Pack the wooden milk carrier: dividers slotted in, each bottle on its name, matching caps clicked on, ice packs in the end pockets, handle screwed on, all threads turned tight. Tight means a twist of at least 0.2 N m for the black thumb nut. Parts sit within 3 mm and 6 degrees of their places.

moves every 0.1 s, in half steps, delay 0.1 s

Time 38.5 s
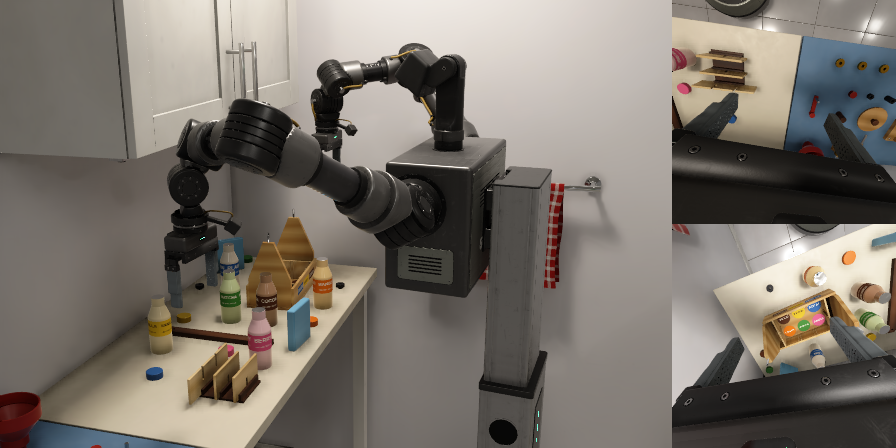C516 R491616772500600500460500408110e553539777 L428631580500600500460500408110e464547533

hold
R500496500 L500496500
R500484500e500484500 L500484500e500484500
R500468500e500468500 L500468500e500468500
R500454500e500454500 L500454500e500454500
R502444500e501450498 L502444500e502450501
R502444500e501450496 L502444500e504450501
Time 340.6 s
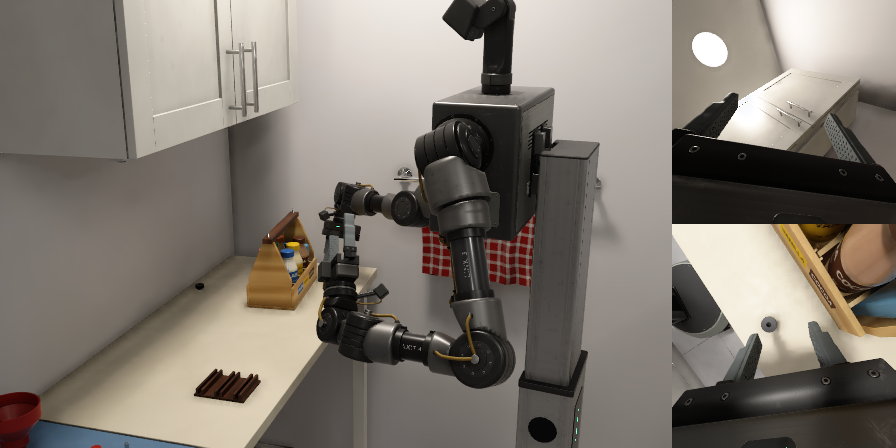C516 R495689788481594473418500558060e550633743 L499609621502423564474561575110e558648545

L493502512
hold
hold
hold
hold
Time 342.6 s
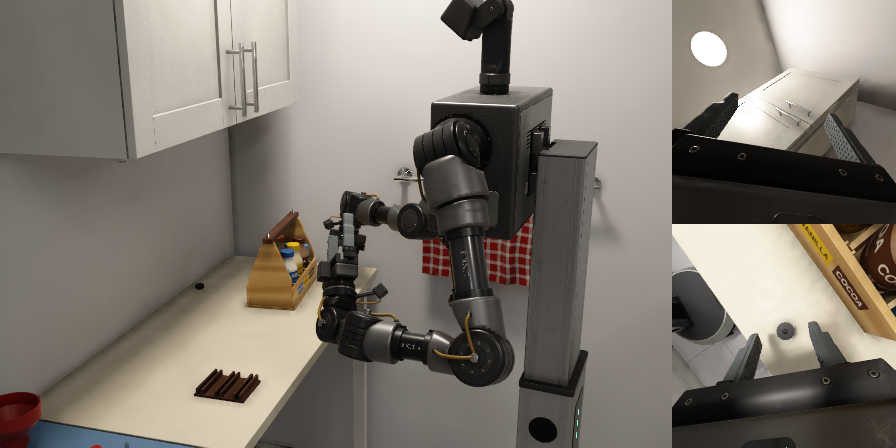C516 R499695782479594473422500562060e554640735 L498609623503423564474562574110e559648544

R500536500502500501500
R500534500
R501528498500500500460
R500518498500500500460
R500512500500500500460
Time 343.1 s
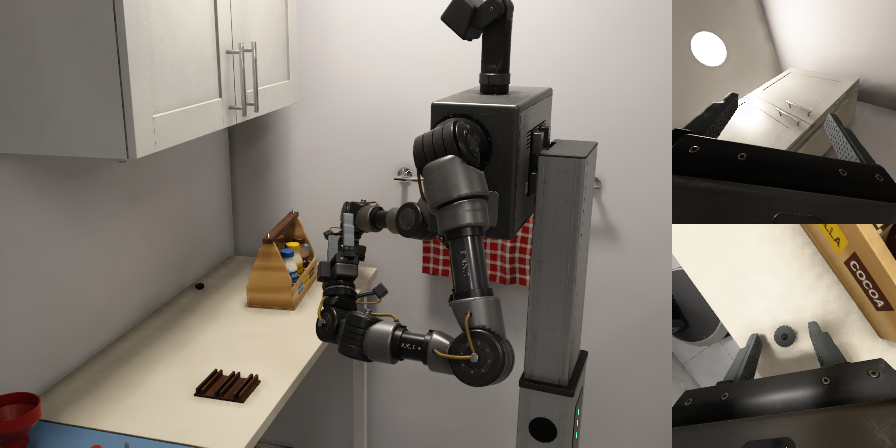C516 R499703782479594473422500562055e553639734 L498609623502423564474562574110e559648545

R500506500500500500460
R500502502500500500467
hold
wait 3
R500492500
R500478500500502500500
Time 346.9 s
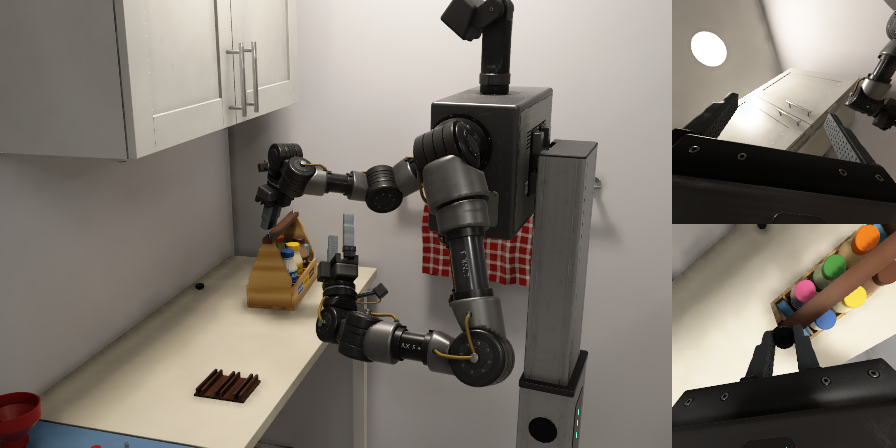C516 R449645744474594522562499578024e527615729 L498609623502423564474562574110e559648545

R499504502498500500500
R497508505
R497514505
R497518503
R498516500500500502500
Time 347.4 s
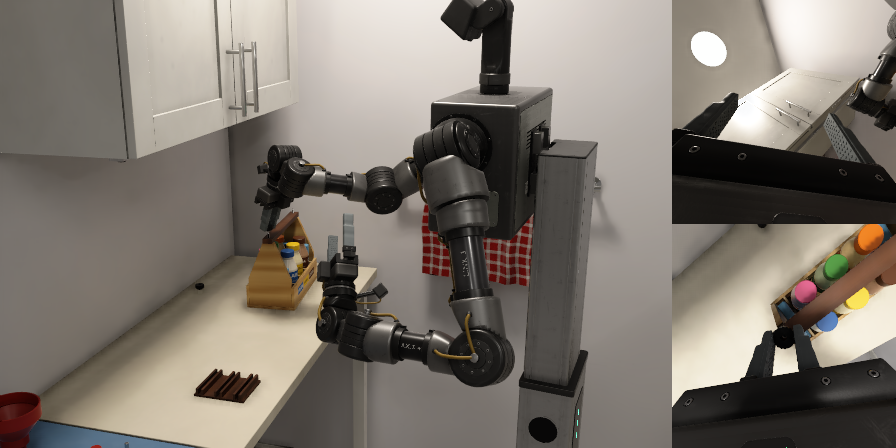C516 R448647745474594521562500578024e527615727 L498609623502423564474562574110e559648545

R498510500
hold
R500508502
hold
hold
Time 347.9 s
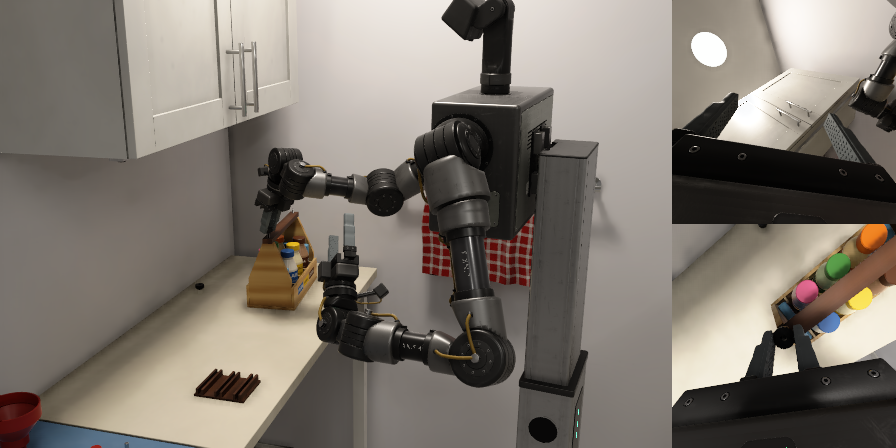C516 R448648745473594521562501578024e528617725 L498609622503423564474561574110e559648545

hold
R499504502500500498500
R499498502
R499486502497500497500
R500480502495500495500
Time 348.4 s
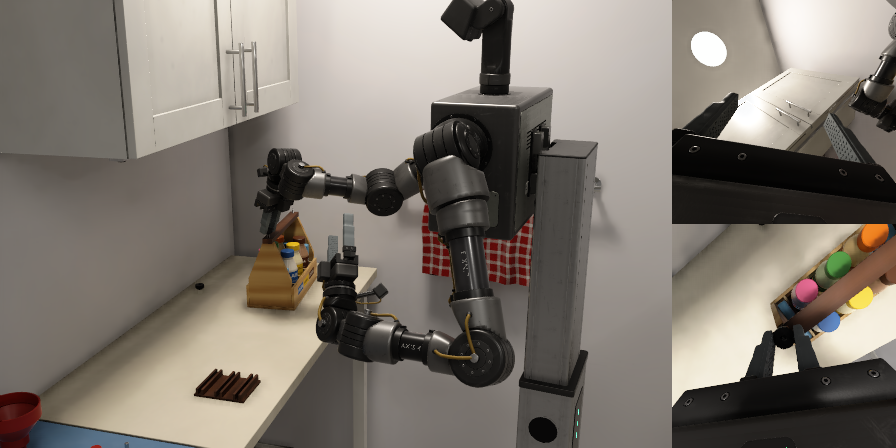C516 R448648745474594521562500578024e527616725 L498609623502423564474562574110e559648545

R500480502494500493500
R500488500494500493500
hold
hold
hold
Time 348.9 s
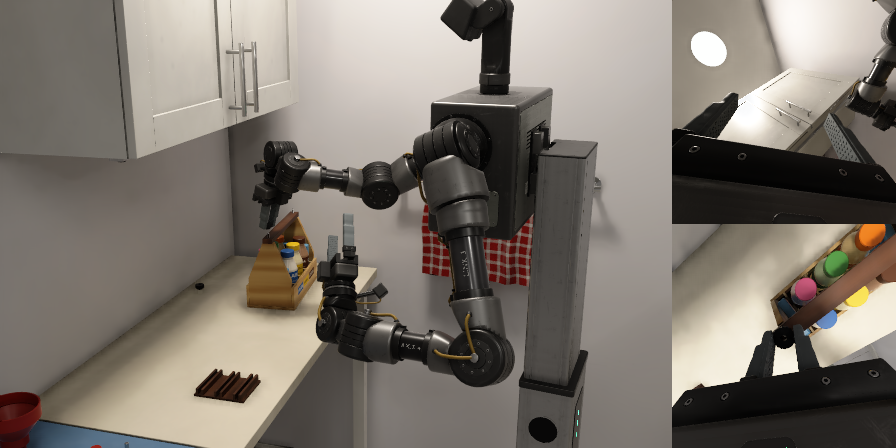C516 R448645745478596517562501578024e525612726 L498609623502423564474562574110e559648545

R502502500503500503500
R504506499506500507500
R505512497508500506500
R503514497507500504500
R501516498503500503500
R500518498
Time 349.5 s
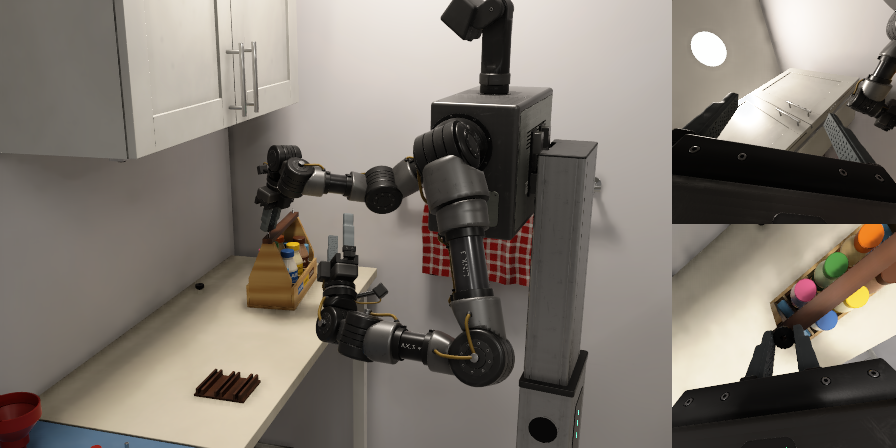C516 R449647744474594521562500578024e527615727 L498609623503423564474562574110e559648545

R500516500
R502516500
hold
hold
hold
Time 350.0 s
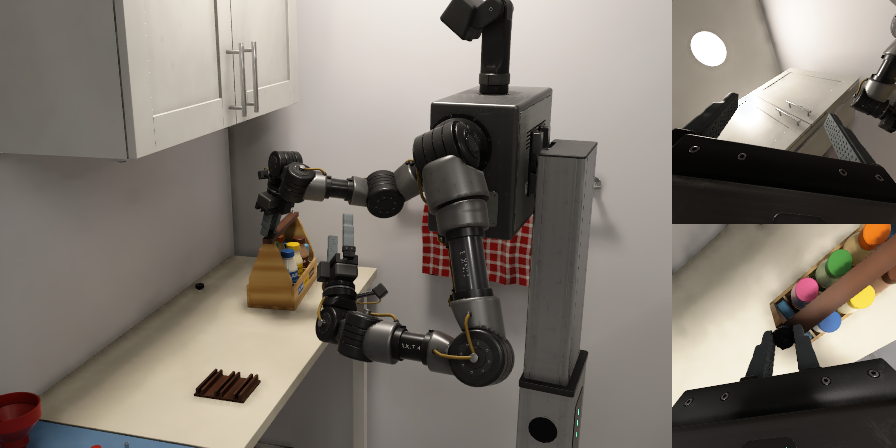C516 R448650744473594521562500578024e528618725 L498609623502423564474562574110e559648545

R502504500
R502508500
R502510500
R502512500500500500512
R502514500
R502512500500500498500
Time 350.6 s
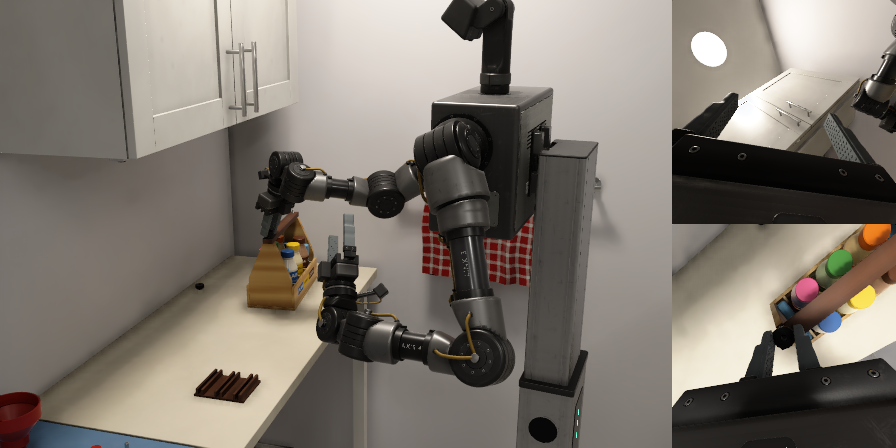C516 R449651744473594522562500578033e528618724 L498609623503423564474562574110e559648545

hold
hold
R500500500497500497500
R500500500492500492500
R500500500486500483500
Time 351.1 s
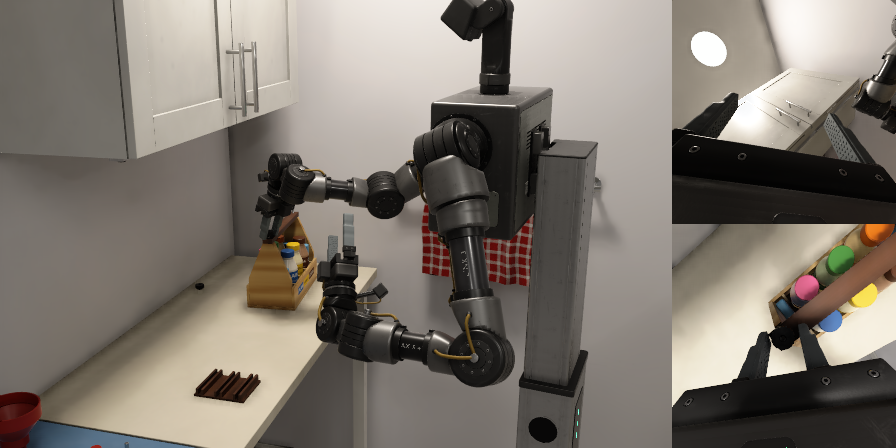C516 R449652744475595520562500578036e528618724 L498609623503423564474562574110e559648545

R500498502480502476500e461440484
R500498502479502472500
R500496498480500474500
R501498498483498479500
R501498498489492486500
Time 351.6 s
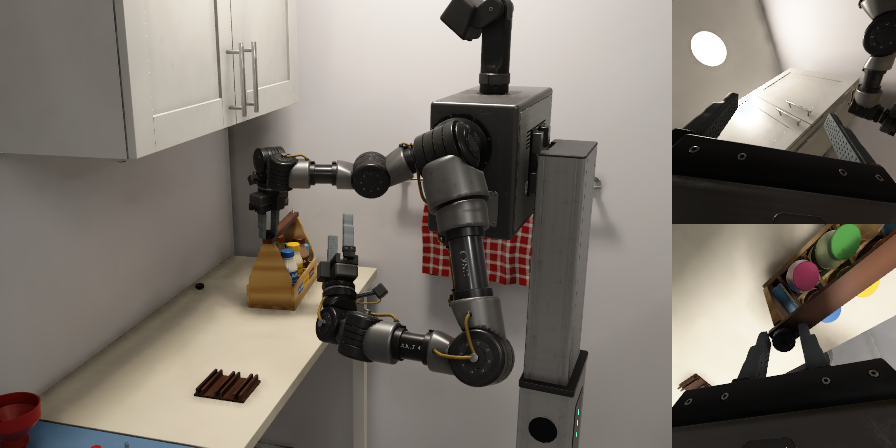C516 R449651744495600504563499578036e520604721 L498609623502423564474562574110e559648545

R502498500494456493500
R500498500497414497500
R500500502500390500500
R500500500500386500500
R500500502500386500500
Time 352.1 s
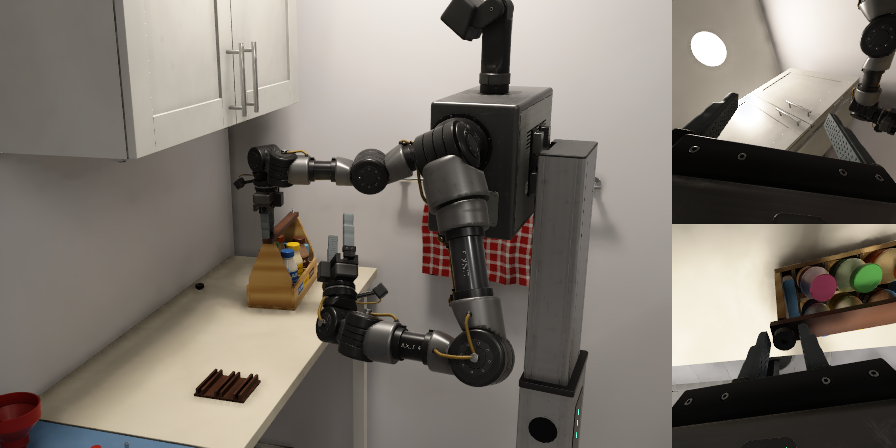C516 R449651744500600500510500600036e519602723 L498609623502423564474562574110e559648544

R500500500500384500500
R500500500498384500500
R502502500498386500500
R500500502498384500500
R500500500500384500500
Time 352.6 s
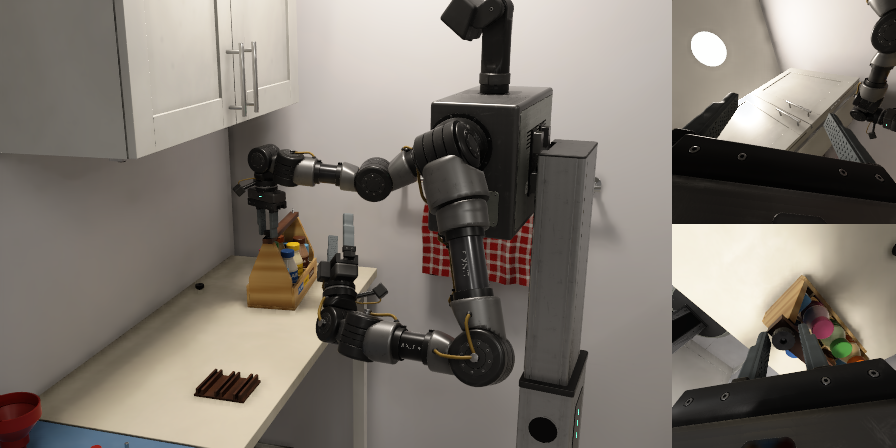C516 R449651744500600500428500570036e522608725 L498609623503423564474562574110e559648544

R500500500500384500500
R500500500498386500500
R500500500498386500500
R500498500498384500500
R502500500500384500500
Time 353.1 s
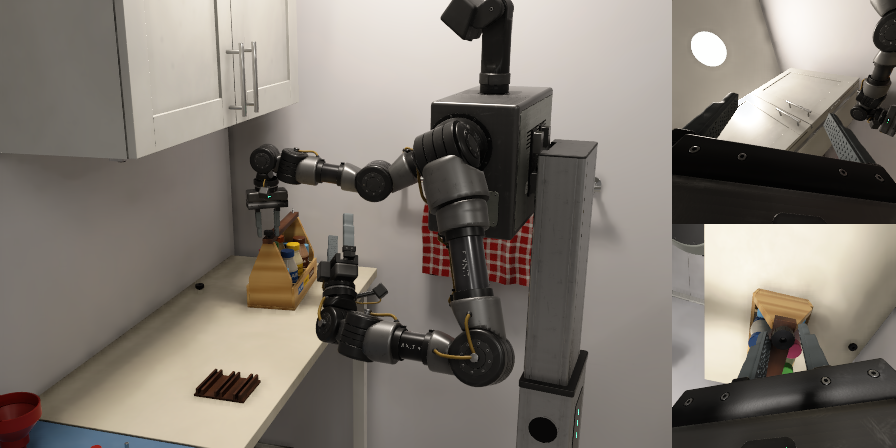C516 R449651744500600500406500467036e523609727 L498609623502423564474562574110e559648544

R500500500500386500500e493480514
R500500500500386500500
R500498500498384500500
R500500500500386500500
R500500502500386500500
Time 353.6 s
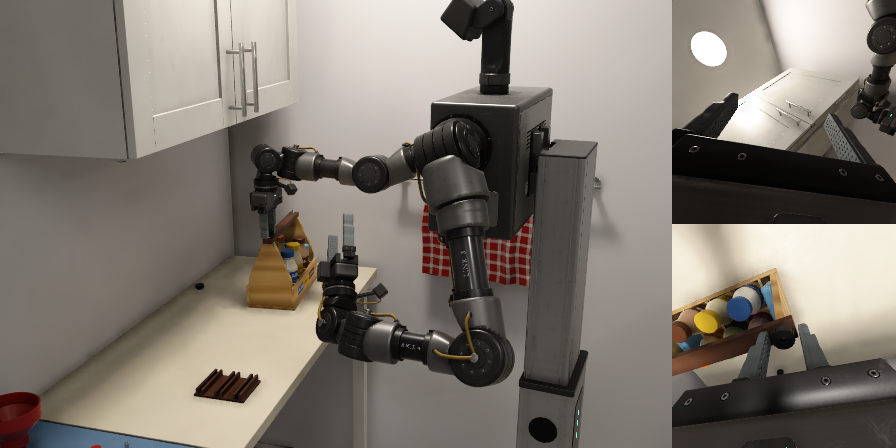C516 R449651744500600500467500406036e522605730 L498609623502423564474562574110e559648545

R500498502500386500500
R502498500500386498500
R501500498500384498500
R500500500500384500500
R500498502498384500500
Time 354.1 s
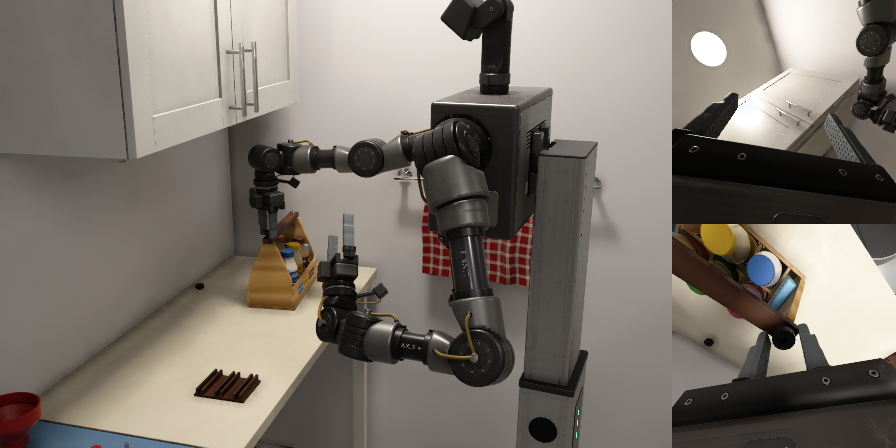C516 R449651744501600500569500427036e520595735 L498609623502423564474562574110e559648545

R500498502500384500500e494468510
R500498500500386500500
R500500500500386500500
R500500500500384500500
R500500500500384500500e499490502
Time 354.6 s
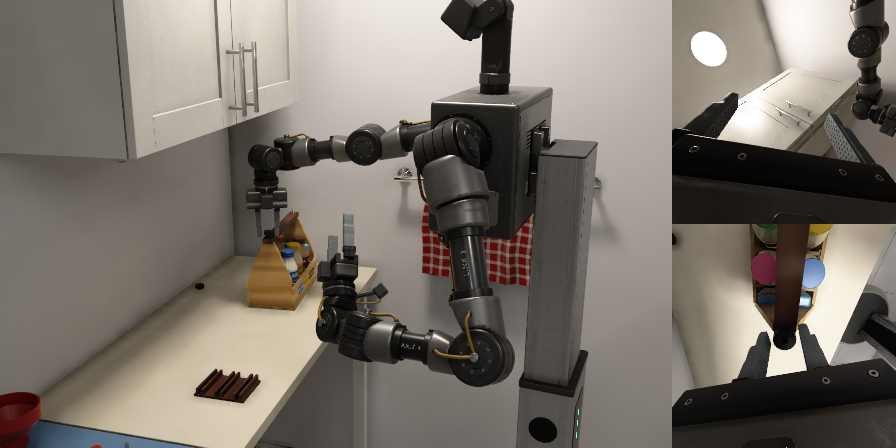C516 R449651744500600500598500518036e518586738 L498609623502423564474562574110e559648544

R500500500500384500500e500504498
R500498502500392500500
R500500500500430500500
R500500500500470500500
R500500500
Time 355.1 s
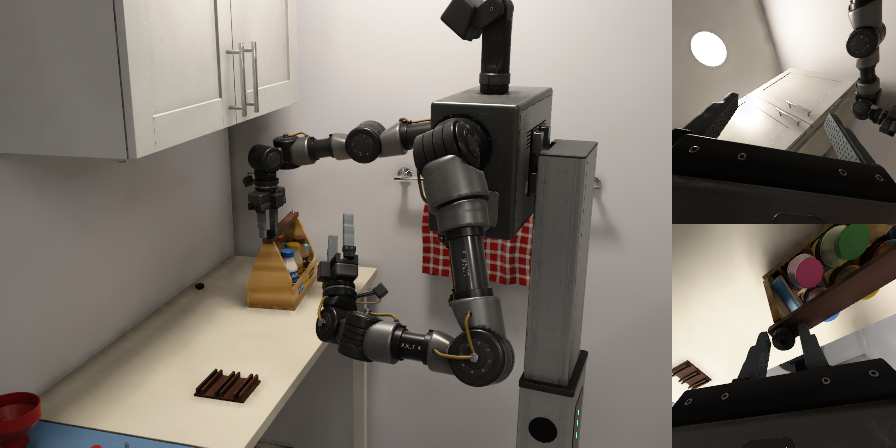C516 R449651744500600501554500584036e518585738 L498609623503423564474562574110e559648545

R500500500500500500464
hold
hold
hold
hold
hold
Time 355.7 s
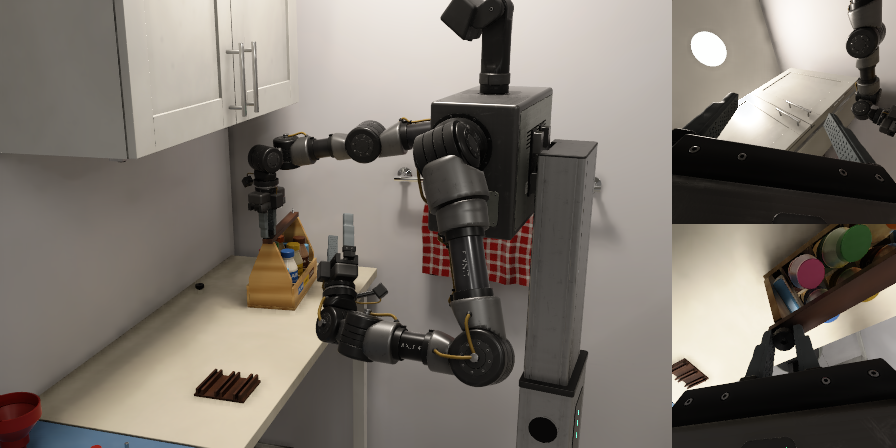C516 R449651744500600501554499584024e518585738 L498609623502423564474562574110e559648545

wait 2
Re496480501
R500500500500506500500
R500500500500542500500e500502498
R500500500500586500500e506528501
R500500500500614500500
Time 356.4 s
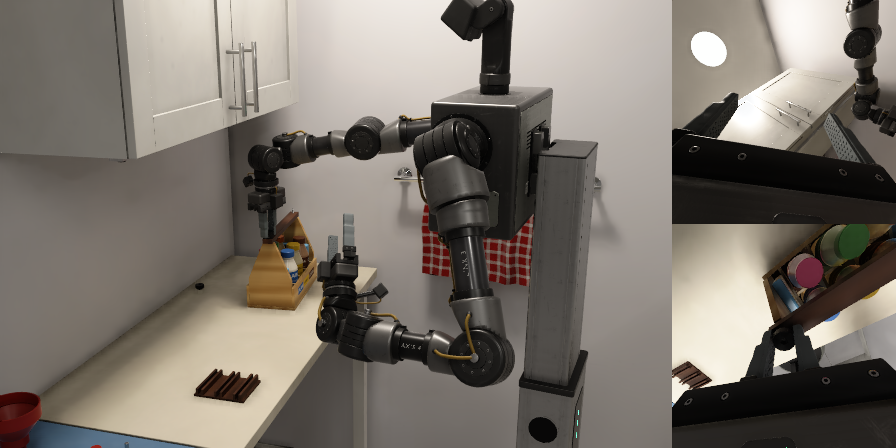C516 R449651744500600501561499579024e517583738 L498609623502423564474562574110e559648545

R500498500500622500500
R500498500500624502500
R500498500500622502500
R500498500500622500500
R498498499500622500500
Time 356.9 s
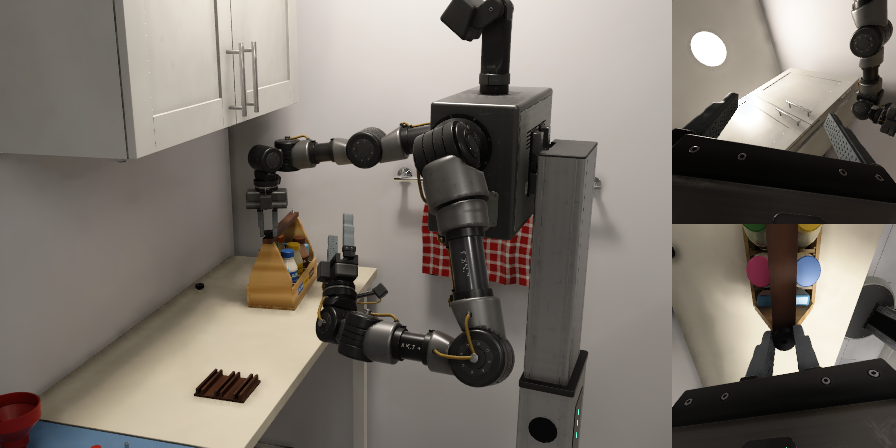C516 R449651744501600500599499489024e519589737 L498609623502423564474562574110e559648545

R498498499500622502500
R498498499500622502500
R498498500500622500500
R498498500500622500500
R500498500500620502500
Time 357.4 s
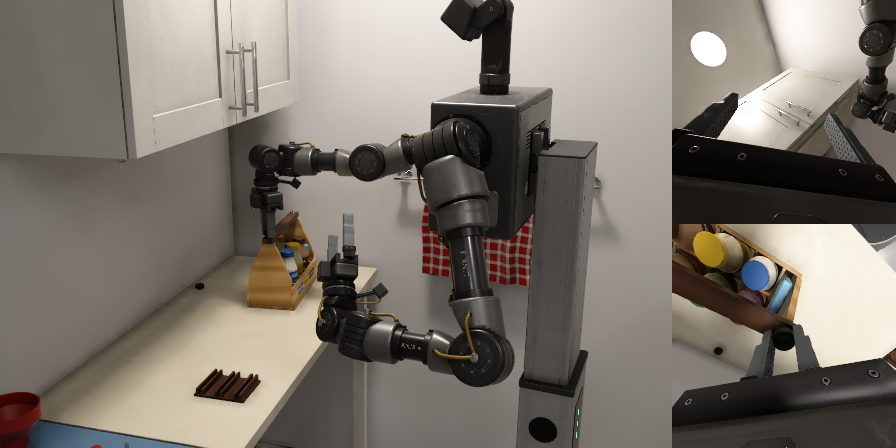C516 R449651744501600500550499413024e520599733 L498609623502423564474562574110e559648545

R500498500500622502500
R500498500500620500500
R500498500500620500500
R500498500500622500500
R500498502500622500500
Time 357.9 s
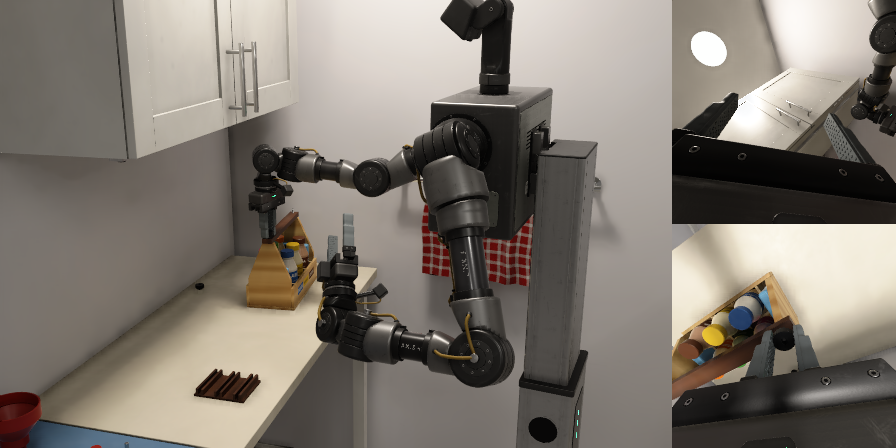C516 R449652744500600499450500414024e523607728 L498609623502423564474562574110e559648545

R500498502500622500500
R500498502500620500500
R500498502500620500500
R500498502502620500500
R500498502502618500500
